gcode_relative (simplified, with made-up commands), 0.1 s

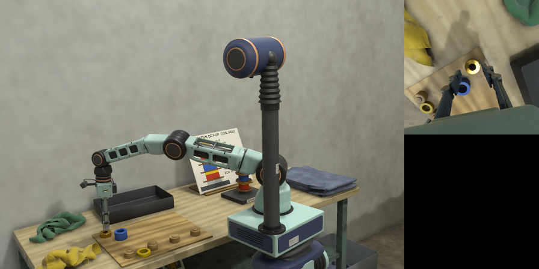R 639 361 934, 3 5 -100, 92 -39 0, 58. Base. Camera -942 1148 1674, 74 -63 -22, -66 -75 -5

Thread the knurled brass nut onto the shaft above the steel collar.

G4 P0
